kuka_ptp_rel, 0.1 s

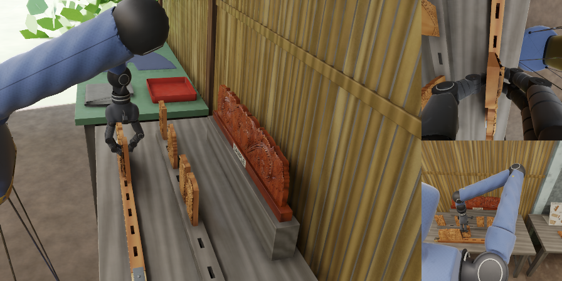R joints 120 24 -111 131 -66 15 20, 538 -34 201, 0 -1 -100, -100 8 0, 14, tips 0 -18 176, 15 19 178, -15 19 177. Torso joints 656. Base. Camera 384 -1250 898, 32 82 -48, 94 -35 4

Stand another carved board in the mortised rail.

PTP_REL {A1 -0.32, A2 -0.30, A3 0.00, A4 0.15, A5 0.09, A6 -0.40, A7 0.42}
GRIP(0.3)
